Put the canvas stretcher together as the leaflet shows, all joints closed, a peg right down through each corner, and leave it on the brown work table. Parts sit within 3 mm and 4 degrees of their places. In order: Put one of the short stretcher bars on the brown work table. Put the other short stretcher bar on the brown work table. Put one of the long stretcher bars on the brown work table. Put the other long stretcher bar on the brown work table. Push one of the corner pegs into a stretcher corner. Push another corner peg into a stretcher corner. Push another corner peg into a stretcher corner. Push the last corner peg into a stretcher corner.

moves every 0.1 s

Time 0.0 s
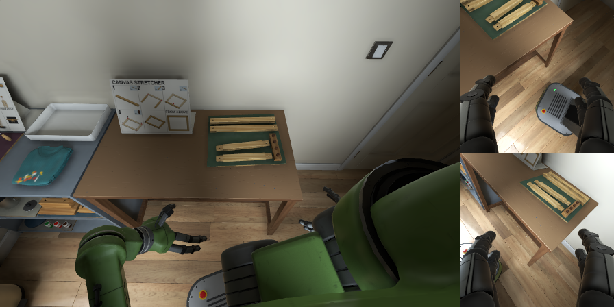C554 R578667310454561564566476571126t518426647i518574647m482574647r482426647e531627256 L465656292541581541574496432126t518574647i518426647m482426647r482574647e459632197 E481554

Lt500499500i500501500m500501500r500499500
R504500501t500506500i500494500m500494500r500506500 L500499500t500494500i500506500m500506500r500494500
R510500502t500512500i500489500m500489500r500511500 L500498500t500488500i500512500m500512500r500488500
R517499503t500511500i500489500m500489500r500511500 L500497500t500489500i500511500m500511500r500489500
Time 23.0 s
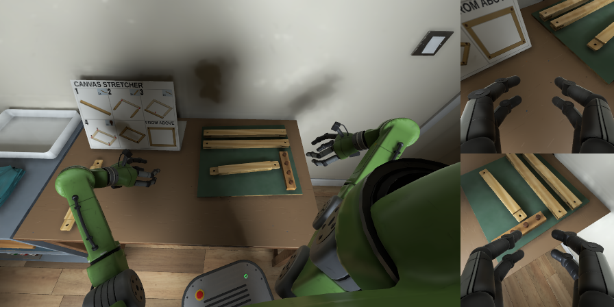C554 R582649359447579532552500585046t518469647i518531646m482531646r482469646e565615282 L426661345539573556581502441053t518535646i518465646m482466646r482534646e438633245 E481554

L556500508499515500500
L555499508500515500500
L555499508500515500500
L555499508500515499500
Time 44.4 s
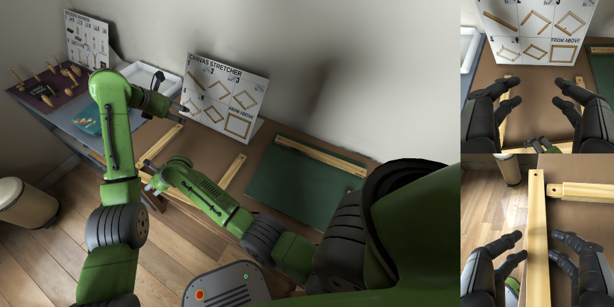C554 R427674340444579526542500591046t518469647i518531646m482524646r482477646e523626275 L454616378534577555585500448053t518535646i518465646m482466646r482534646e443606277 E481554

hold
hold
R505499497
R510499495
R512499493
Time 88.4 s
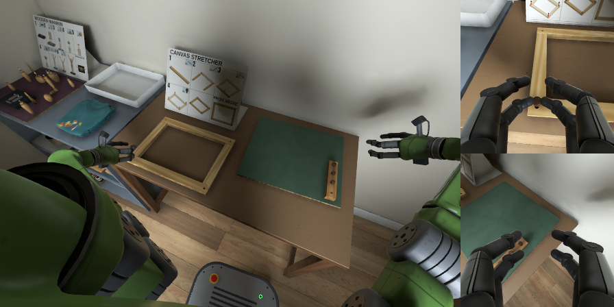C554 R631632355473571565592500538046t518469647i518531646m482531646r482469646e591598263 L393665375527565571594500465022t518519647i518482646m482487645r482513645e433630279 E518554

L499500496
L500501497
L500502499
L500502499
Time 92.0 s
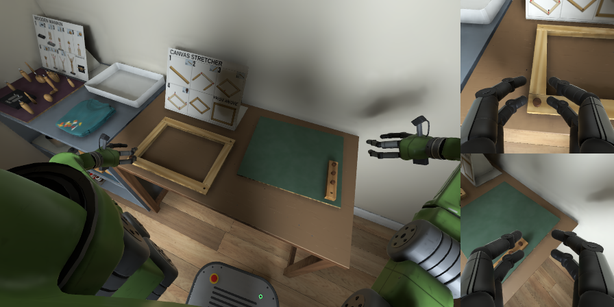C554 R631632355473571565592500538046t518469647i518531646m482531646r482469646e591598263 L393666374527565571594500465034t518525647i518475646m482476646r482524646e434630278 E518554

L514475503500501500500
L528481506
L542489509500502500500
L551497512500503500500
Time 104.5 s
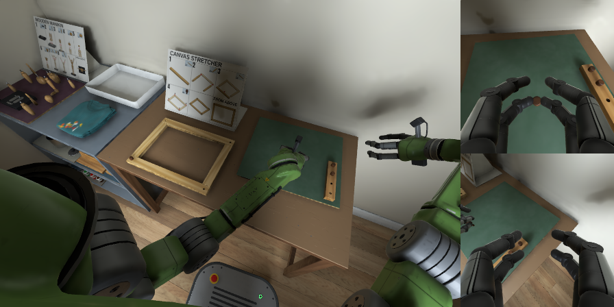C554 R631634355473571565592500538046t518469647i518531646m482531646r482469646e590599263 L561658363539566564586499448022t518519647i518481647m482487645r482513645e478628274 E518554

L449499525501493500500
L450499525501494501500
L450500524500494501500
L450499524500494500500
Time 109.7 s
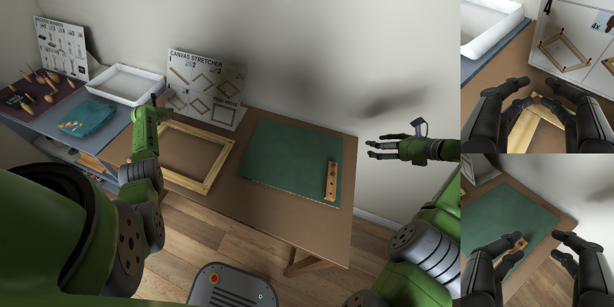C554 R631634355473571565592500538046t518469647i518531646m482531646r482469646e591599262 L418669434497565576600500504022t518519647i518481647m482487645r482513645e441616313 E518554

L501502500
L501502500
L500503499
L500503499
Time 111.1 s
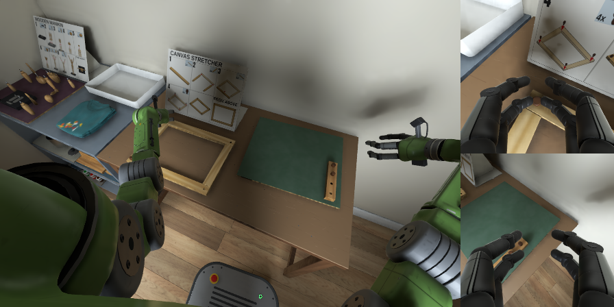C554 R631634355473571565592500538046t518469647i518531646m482531646r482469646e591599262 L418672434497565576600500504022t518519647i518481647m482486645r482513645e441616314 E518554

Lt500502500i500498500m500499500r500501500
Lt500503500i500497500m500498500r500502500
Lt500503500i500496500m500498500r500502500
Lt500504500i500495500m500492500r500509500
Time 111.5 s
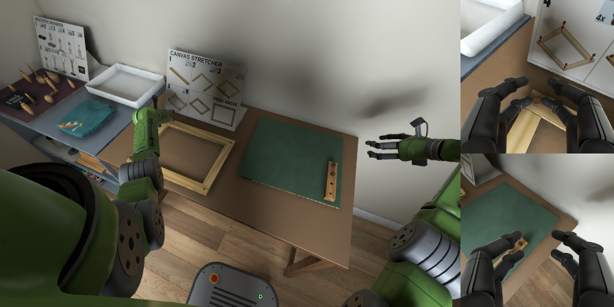C554 R631634355473571565592500538046t518469647i518531646m482531646r482469646e591599262 L418672434497565576600500504029t518523647i518478647m482484645r482516646e441616314 E518554

Lm500489501r500511501
Li500498500m500489501r500511501
Lr500508501
Lm500499501r500506501
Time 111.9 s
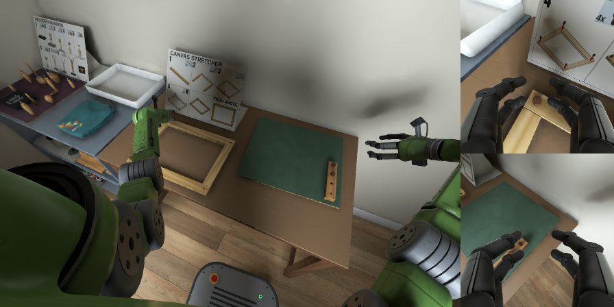C554 R631634355473571565592500538046t518469647i518531646m482531646r482469646e591599262 L418671434497565576600500504034t518525647i518475647m482473646r482526646e441616314 E518554

Lr500505501
L500496498m500502500
L500485498r500502501
L504476498500501500500r500499500
L513473494500502500500r500496500
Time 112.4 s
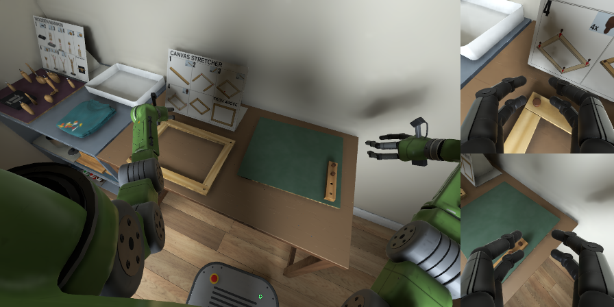C554 R631634355473571565592500538046t518469647i518531646m482531646r482469646e591599262 L419667434497565576600500504034t518525647i518475647m482475647r482529647e442616312 E518554

L526479487500504500500e511508486
L539487481500507500500r500497500e516515479
L549495478500508500500
L552499477500509500500
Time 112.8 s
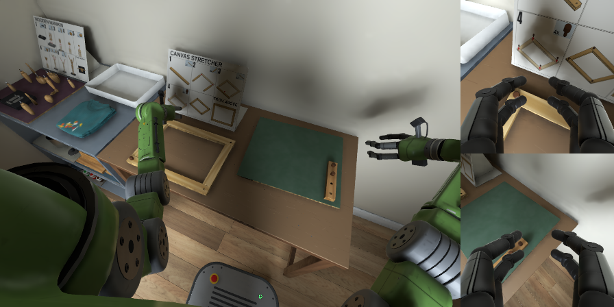C554 R631634355473571565592500538046t518469647i518531646m482531646r482469646e591599262 L433661427503566575600500496034t518525647i518475647m482475647r482526647e447621304 E518554

L553500477500509500500
L553499476500509499500
L553499476500509499500
L553499476500509500500
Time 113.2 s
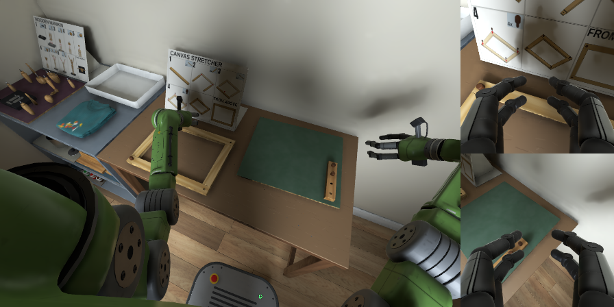C554 R631634355473571565592500538046t518469647i518531646m482531646r482469646e591599263 L455661418512566575599500484034t518525647i518475647m482475647r482525647e454625294 E518554

L553500476500509500500
L553500476500509500500
L552500476500509499500
L552499477500509499500
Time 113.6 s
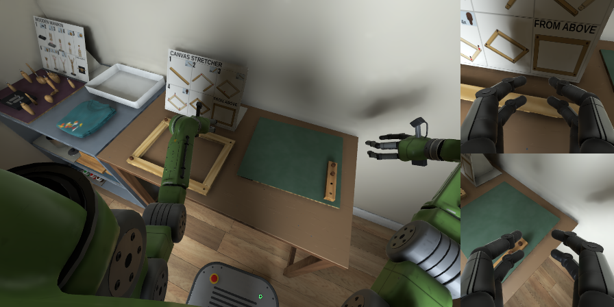C554 R631634355473571565592500538046t518469647i518531646m482531646r482469646e591599263 L476661408520566573596501473034t518525647i518475647m482475647r482525647e459628286 E518554

L552499477500509499500
L552499477500509500500
L552500476500509500500
L552499476500509499500
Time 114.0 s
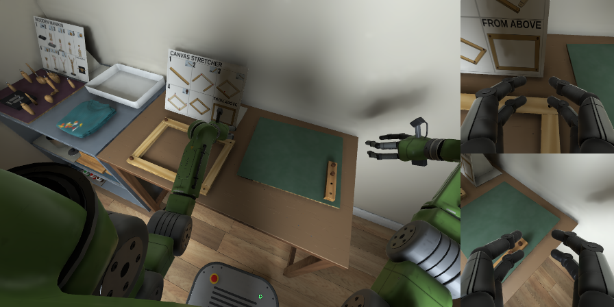C554 R631634355473571565592500538046t518469647i518531646m482531646r482469646e591599263 L498661399529566570592501461034t518525647i518475647m482475647r482525647e463629280 E518554

L552499476500509499500
L551499477500509499500
L551499477500509500500
L551499477500509500500
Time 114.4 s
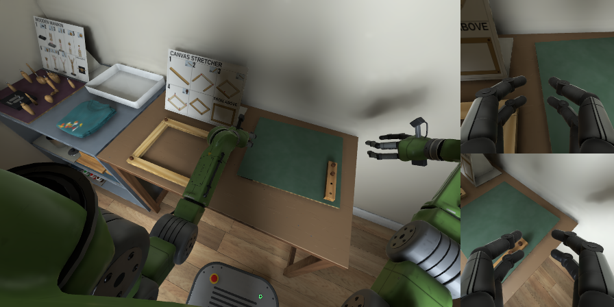C554 R631634355473571565592500538046t518469647i518531646m482531646r482469646e591599263 L520661390537565566587501451034t518525647i518475647m482475647r482525647e466629278 E518554

L551499476499510499500
L551499476499509499500
L551499477500509499500
L551499477500509500500e515501504
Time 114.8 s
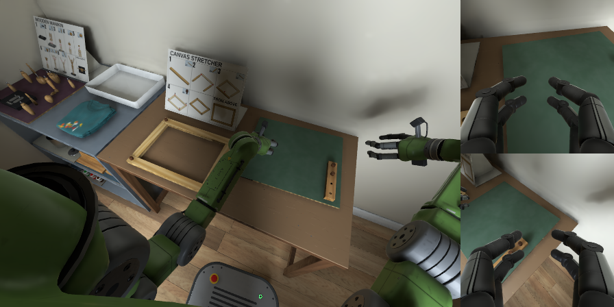C554 R631634355473571565592500538046t518469647i518531646m482531646r482469646e591599263 L541660380545566561580500440034t518525647i518475647m482475647r482525647e471628278 E518554

L551499476500509500500
L551499476500509500500
L551498477500509499500
L551498477500509499500
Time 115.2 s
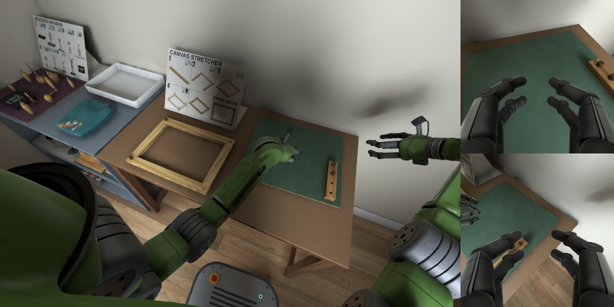C554 R631633355473571565592500538046t518469647i518531646m482531646r482469646e591598263 L563659370552566555572501431034t518525647i518475647m482475647r482525647e478626280 E518554

L550498476500509499500
L550499476500509500500
L551499476499509500500
L551498477499509499500
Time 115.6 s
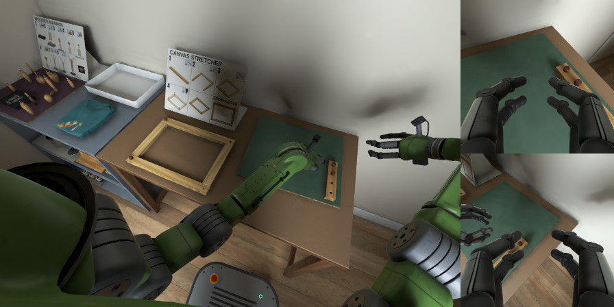C554 R631633355473571565592500538046t518469647i518531646m482531646r482469646e590598263 L584659361558566548564501423034t518525647i518475647m482475647r482525647e488623282 E518554

L550498477500509499500
L548499478500508500500
L541502481500507500500
L527508487500505499500
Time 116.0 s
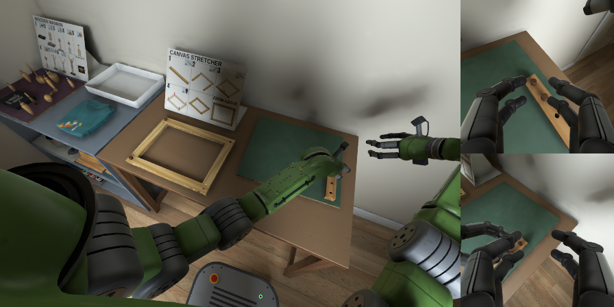C554 R630633355473571565592500538046t518469647i518531646m482531646r482469646e590598263 L604660352563566541555501416034t518525647i518475647m482475647r482525647e499618284 E518554

L512512493500503499500
L502508498
hold
hold
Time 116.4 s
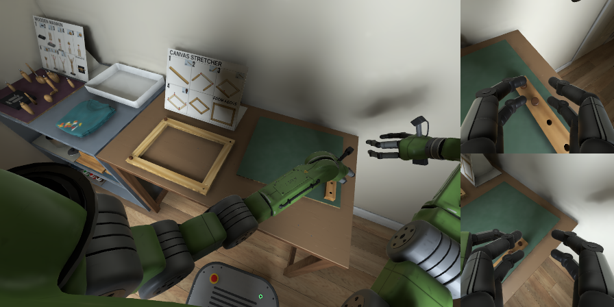C554 R630633355473571565592500538046t518469647i518531646m482531646r482469646e590598263 L608663350564566540552500415034t518525647i518475647m482475647r482525647e501618285 E518554

hold
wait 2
L498499500
hold
hold
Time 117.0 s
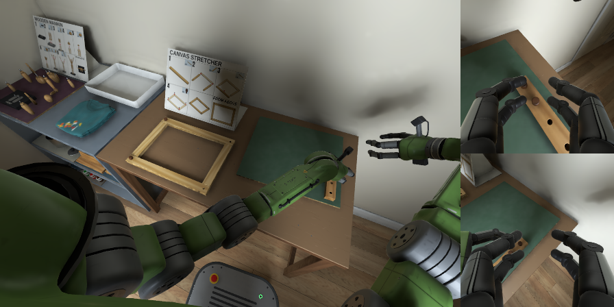C554 R630633355473571565592500538046t518469647i518531646m482531646r482469646e590598263 L607663350564566540552500415034t518525647i518475647m482475647r482525647e501618285 E518554

hold
L499502501t500495500i500504500m500504500r500495500
L499506502i500505500m500505500r500494500
L499507502t500495500i500505500m500505500
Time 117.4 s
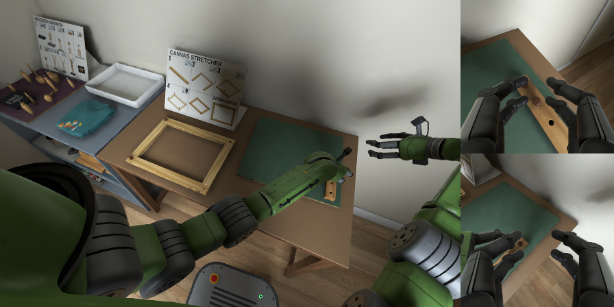C554 R630633355473571565592500538046t518469647i518531646m482531646r482469646e590598263 L608665351564566540552500415026t518521647i518479647m482478647r482521647e501618285 E518554

L499506501t500497499i500504499m500504499r500496499
L499506500t500492497i500512496m500512496r500487495
L499506500t500499500i500501500m500501500r500499500
Lt500502501
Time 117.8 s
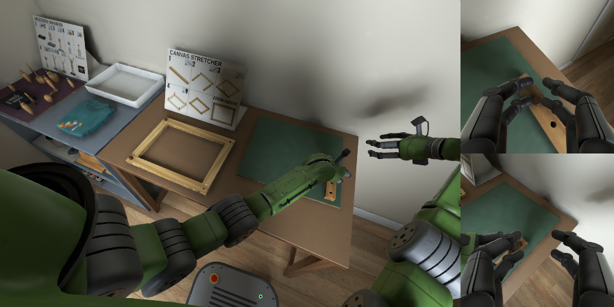C554 R630633355473571565592500538046t518469647i518531646m482531646r482469646e590598263 L608667351564566540552500415015t518516645i518485645m482484645r482515645e502619286 E518554

Lr500506502
L499499499
hold
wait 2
Lm500514496r500486496
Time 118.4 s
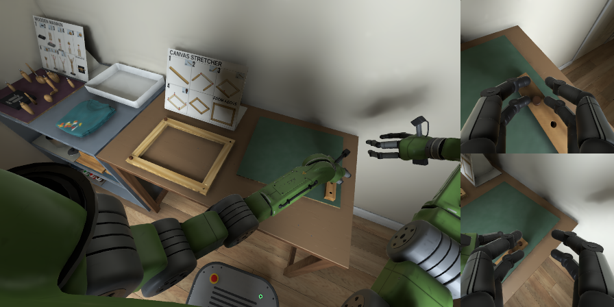C554 R630633355473571565592500538046t518469647i518531646m482531646r482469646e590598263 L608668351564566540552500415021t518519646i518482646m482481646r482519647e502619285 E518554

Lm500515494r500485494
Lm500514494r500485494
Lm500515493r500485493
Lm500515493r500485493
hold
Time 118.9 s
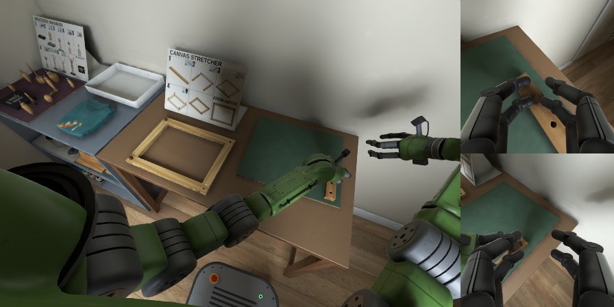C554 R630633355473571565592500538046t518469647i518531646m482531646r482469646e590598263 L608668351564566540552500415022t518519646i518482646m482487644r482513644e502619286 E518554

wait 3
L498494499
L498488499
L499481500
L497476501
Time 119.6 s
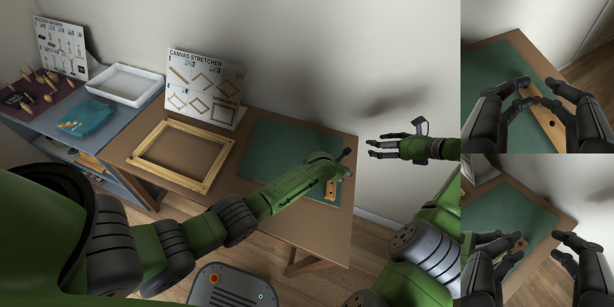C554 R630633355473571565592500538046t518469647i518531646m482531646r482469646e590598263 L608664351564566540552500415022t518519646i518482646m482487644r482513644e502618285 E518554

L486477505500499500500
L473482510500497500500
L460491516500496500500
L453495520500495500500
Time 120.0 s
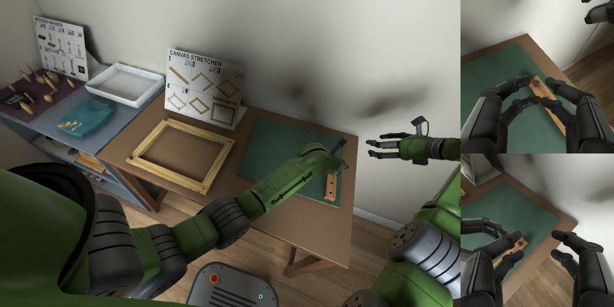C554 R630633355473571565592500538046t518469647i518531646m482531646r482469646e590598263 L598656355563565542555500417022t518519646i518482646m482487644r482513644e495619285 E518554

L448499521500495500500
L449499521500495500500
L448500521500495500500
L449500522500495501500
